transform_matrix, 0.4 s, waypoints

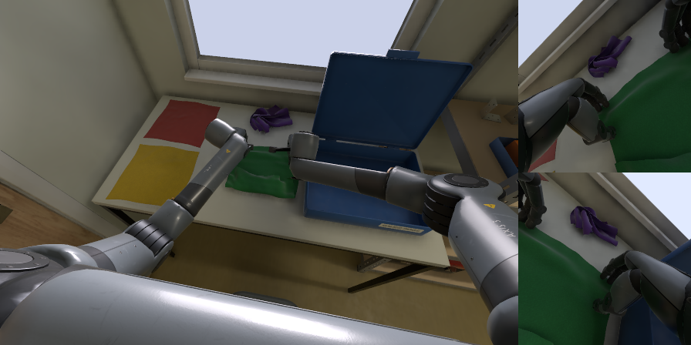R 651 -18 817, 3 2 -100, 100 3 3, 41, tips 16 18 124, 26 76 125, 6 76 124, -15 76 121. L 648 179 816, 1 -1 -100, -100 3 -1, 40, tips 17 -19 123, 26 -75 125, 6 -76 124, -15 -72 121. Base. Head 10 56. Camera 118 12 1476, 55 10 -83, 17 -99 0
right matrix: -0.033 0.999 0.025 0.651 0.999 0.033 0.023 -0.018 0.023 0.026 -0.999 0.817; gripper: 0.041; thumb: 0.016 0.018 0.124; index: 0.026 0.076 0.125; middle: 0.006 0.076 0.124; ring: -0.015 0.076 0.121
left matrix: -0.035 -0.999 0.010 0.648 -0.999 0.035 -0.011 0.179 0.011 -0.010 -1.000 0.816; gripper: 0.040; thumb: 0.017 -0.019 0.123; index: 0.026 -0.075 0.125; middle: 0.006 -0.076 0.124; ring: -0.015 -0.072 0.121
base: 0.000 0.000 0.000
head: 0.173 0.978

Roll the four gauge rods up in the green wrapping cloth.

right matrix: -0.034 0.999 0.022 0.651 0.999 0.033 0.028 -0.018 0.027 0.023 -0.999 0.813; gripper: 0.042; thumb: 0.017 0.018 0.123; index: 0.026 0.076 0.124; ring: -0.015 0.076 0.120
left matrix: -0.044 -0.999 0.008 0.648 -0.999 0.044 -0.020 0.179 0.019 -0.009 -1.000 0.812; gripper: 0.029; thumb: 0.017 -0.025 0.123; index: 0.026 -0.070 0.125; middle: 0.006 -0.071 0.124; ring: -0.015 -0.067 0.121
base: -0.001 0.000 0.000
head: 0.165 0.982
